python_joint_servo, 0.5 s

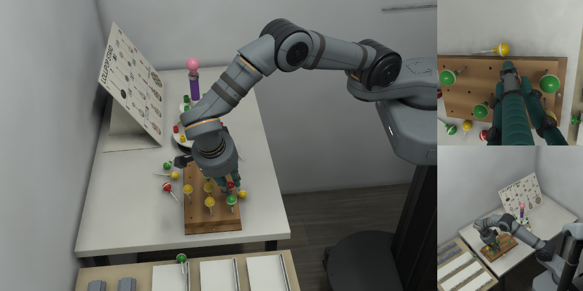R joints -12 -17 58 72 -35 81 146, 566 168 84, -17 -32 -93, -74 66 -9, 24. Torso joints 781. Base. Camera 522 1007 906, 6 -77 -63, -100 -4 -4
arm.servo_j([-0.214, -0.303, 1.006, 1.264, -0.614, 1.412, 2.543])
arm.gripper.move(0.024)
torso.move(0.781)
base.move(0.000, 0.000, 0.000)

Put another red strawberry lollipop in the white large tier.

arm.servo_j([-0.215, -0.301, 0.987, 1.266, -0.620, 1.432, 2.531])
arm.gripper.move(0.016)
